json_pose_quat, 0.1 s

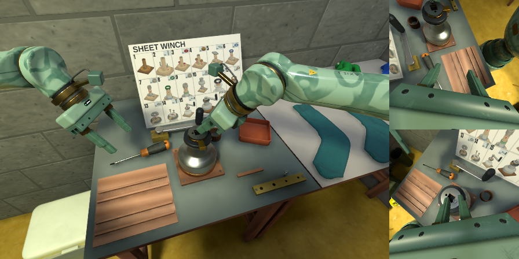R 532 17 949, 21 53 -82, 92 -39 -1, 20. L 467 227 951, -9 -57 -82, -99 17 0, 63. Base. Head 6 46. Camera 180 8 1296, 69 7 -72, 10 -100 0
{"right": {"position": [0.532, 0.017, 0.949], "rotation": [0.172, -0.796, -0.525, -0.247], "gripper": 0.020}, "left": {"position": [0.467, 0.227, 0.951], "rotation": [0.230, 0.615, -0.728, 0.197], "gripper": 0.063}, "base": [0.000, 0.000, 0.000], "head": [0.100, 0.797]}

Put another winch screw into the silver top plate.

{"right": {"position": [0.527, 0.002, 0.964], "rotation": [0.172, -0.797, -0.523, -0.247]}, "head": [0.102, 0.797]}
